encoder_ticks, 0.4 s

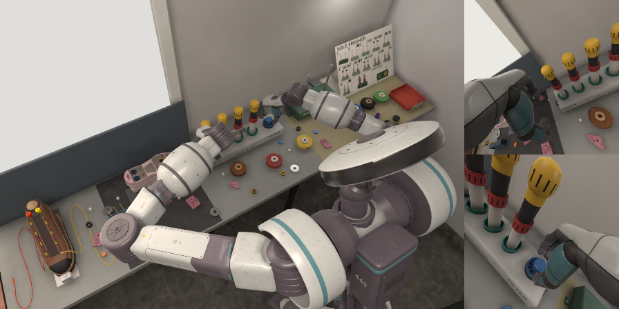R joints 58 46 -45 91 49 -58 15, 789 -282 105, 0 0 -100, 95 31 0, 48, tips 21 25 153, 34 92 154, 9 93 154. L joints 86 48 -76 122 40 -87 77, 657 122 262, 0 0 -100, -100 -10 0, 35, tips 24 -20 139, 23 -96 141, 9 -54 93. Torso joints 512. Base. Camera -110 476 1403, 50 -30 -81, -51 -86 1
2709,2567,1537,3081,2603,1386,2213,48,21,25,153,34,92,154,9,93,154,3030,2590,1187,3439,2505,1057,2922,35,24,-20,139,23,-96,141,9,-54,93,512,0,0,2048

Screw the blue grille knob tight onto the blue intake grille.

2768,2572,1491,2977,2920,1403,1728,36,21,31,153,34,86,154,9,87,154,3031,2590,1187,3439,2505,1057,2922,35,24,-20,139,23,-96,141,9,-55,92,511,0,0,2048
